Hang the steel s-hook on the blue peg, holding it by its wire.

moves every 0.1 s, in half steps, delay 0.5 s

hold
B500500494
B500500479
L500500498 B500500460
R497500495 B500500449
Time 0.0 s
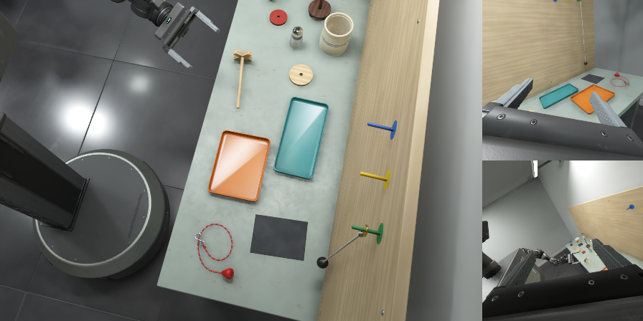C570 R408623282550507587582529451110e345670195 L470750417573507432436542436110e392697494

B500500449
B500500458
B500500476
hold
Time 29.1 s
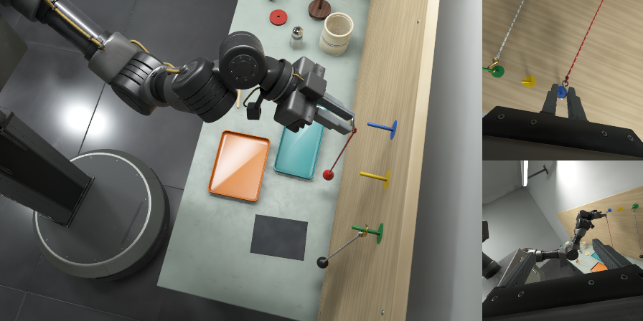C570 R394623271564507577572529437110e317670196 L544673328583548471527511596019e447695361

L517502497
L515502497
L515500497
L515500497
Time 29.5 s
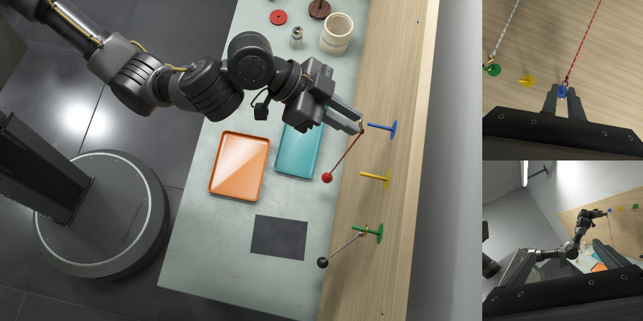C570 R394623271564507577572529437110e317670196 L548673327583548471527511596019e447692359

L515500497
L513502498
L508504500
L506504501
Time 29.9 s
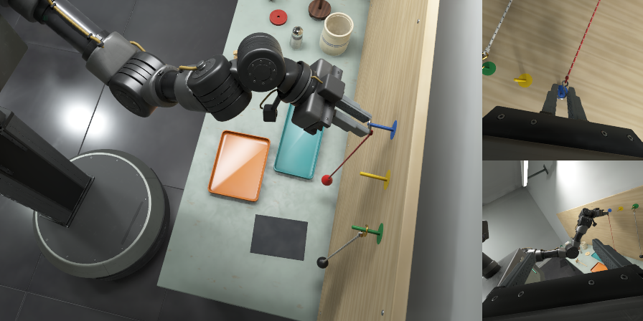C570 R394623271564507577572529437110e317670196 L551673326583548471527511596019e448690358

L502506500
hold
hold
L500502500
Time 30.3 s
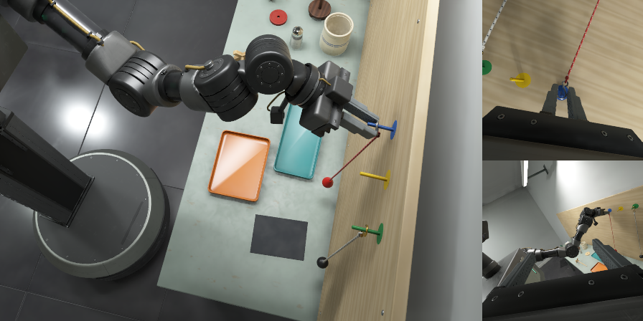C570 R394623271564507577572529437110e317670196 L554673326583548471527511596019e448688357

hold
hold
hold
hold
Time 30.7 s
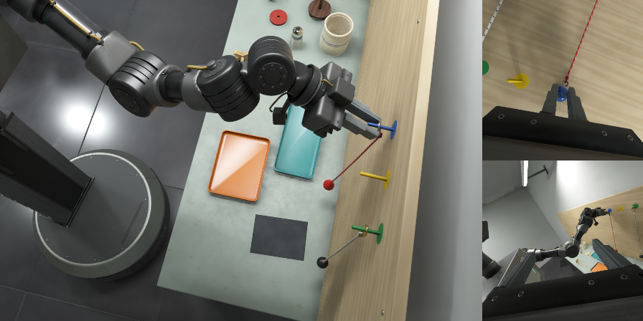C570 R394623271564507577572529437110e317670196 L554674326583548471527511596019e448688357

L500502500500500500523
hold
hold
hold
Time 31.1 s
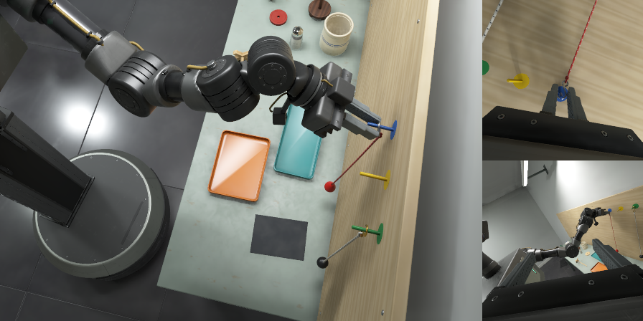C570 R394623271564507577572529437110e317670196 L554674326583548471527511596019e448688357

hold
L493498503
L487500504
L472500507
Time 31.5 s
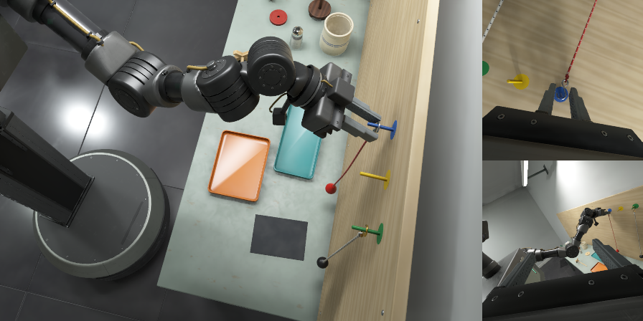C570 R394623271564507577572529437110e317670196 L554675325583548471527511596041e448689357

L455498512
L435492518
L422484523
L420478523
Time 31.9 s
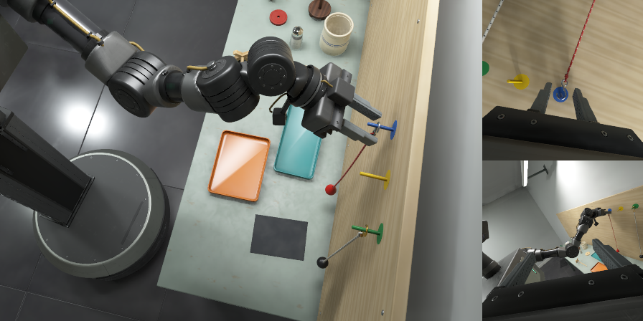C570 R394623271564507577572529437110e317670196 L554674326583548471527511596042e448689357

L427476520
L446484516e566474611
L467492512e548474587
L482498507
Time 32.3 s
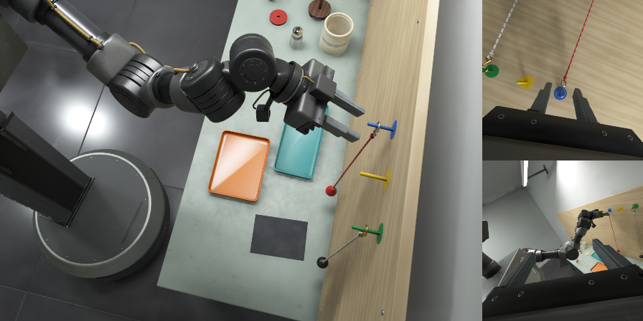C570 R394623271564507577572529437110e317670196 L543673328583547471527511596042e447696363

L491498502
hold
hold
hold
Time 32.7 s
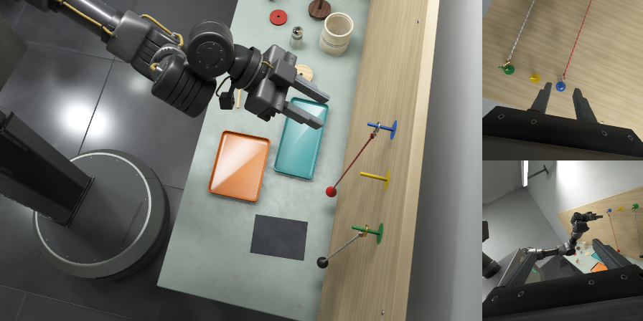C570 R394623271564507577572529437110e317670196 L530669332583547471527511596042e459694383

hold
L500500502
L500500502
L500498502
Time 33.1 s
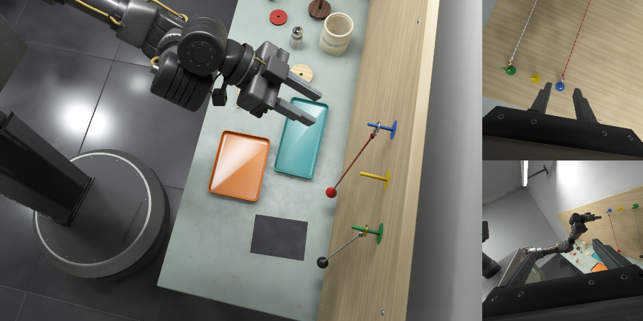C570 R394623271564507577572529437110e317670196 L528669333583548471527511596042e460693385

hold
hold
hold
hold
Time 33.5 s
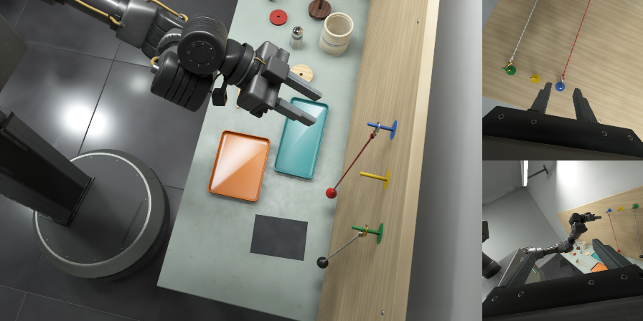C570 R394623271564507577572529437110e317670196 L528669333583548471527511596042e460693385

hold
hold
hold
hold
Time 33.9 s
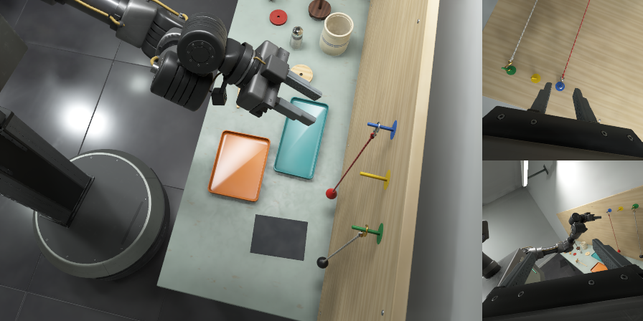C570 R394623271564507577572529437110e317670196 L528669333583548471527511596042e460693386

hold
hold
hold
hold
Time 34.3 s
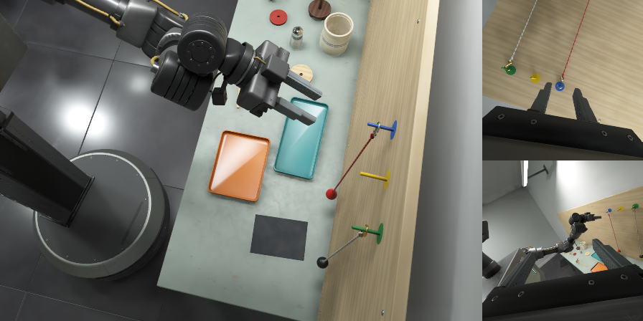C570 R394623271564507577572529437110e317670196 L528669333583548471527511596042e460693386

hold
hold
hold
hold
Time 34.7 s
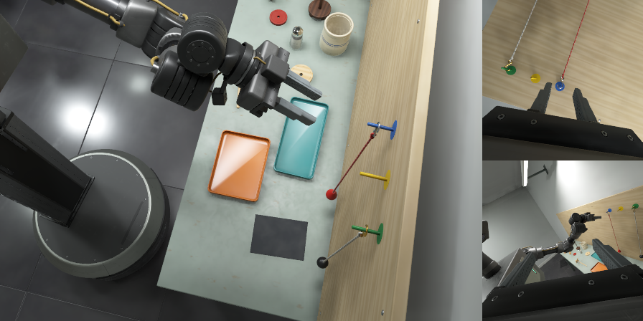C570 R394623271564507577572529437110e317670196 L528669333583548471527511596042e460693386

hold
hold
hold
hold
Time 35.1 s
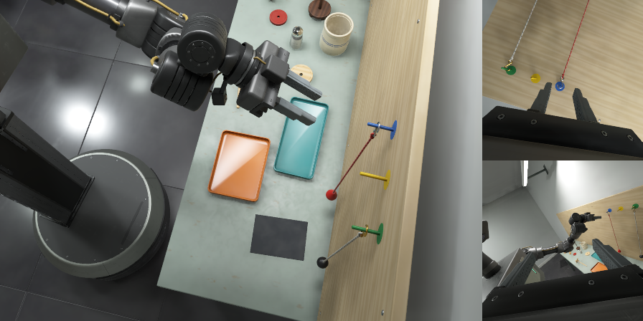C570 R394623271564507577572529437110e317670196 L528669333583548471527511596042e460693386

hold
hold
hold
hold
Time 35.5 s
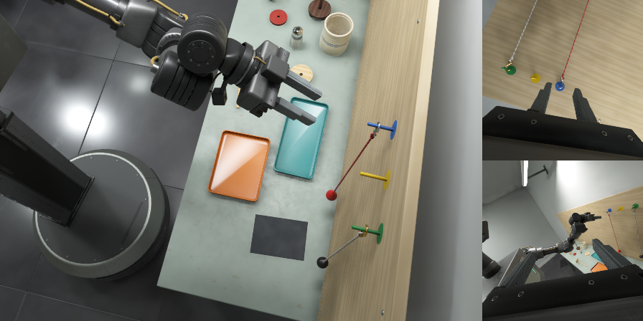C570 R394623271564507577572529437110e317670196 L528669333583548471527511596042e460693386

hold
hold
hold
hold
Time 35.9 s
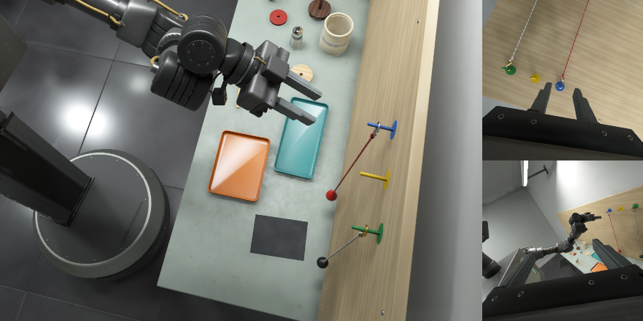C570 R394623271564507577572529437110e317670196 L528669333583548471527511596042e460693386

done
